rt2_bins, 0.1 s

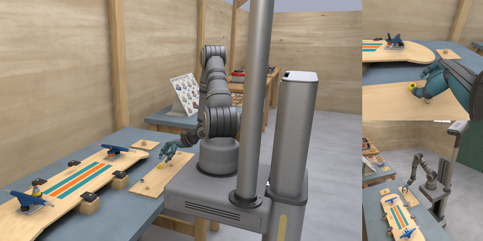R 347 -165 46, 32 56 -77, 87 -50 0, 19, tips 13 17 104, 13 61 106, 5 36 63. Base. Camera -159 841 559, 37 -88 -29, -92 -39 1

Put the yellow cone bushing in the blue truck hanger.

0 129 129 125 128 128 128 194 128 128 128 128 128 128 128 128 128 128 128 128
